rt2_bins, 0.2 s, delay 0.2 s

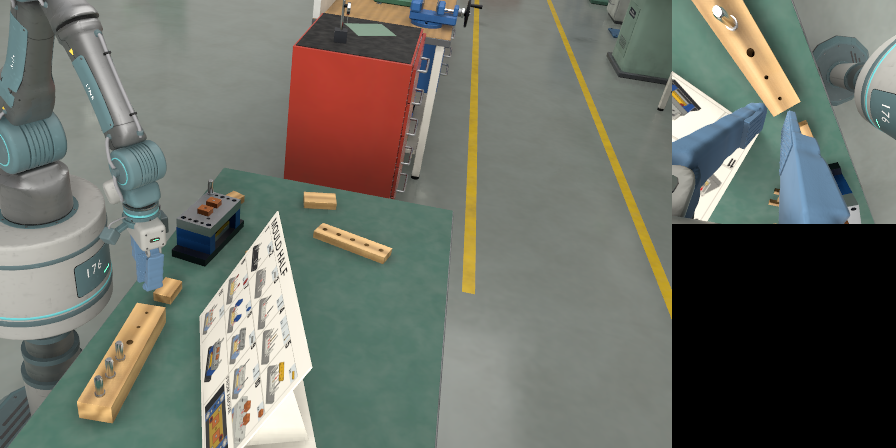R 389 -173 124, 0 2 -100, -75 66 1, 23. Base. Camera 906 -1093 924, -14 83 -53, 97 23 11

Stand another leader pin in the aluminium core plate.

0 131 92 123 128 128 137 189 128 128 128
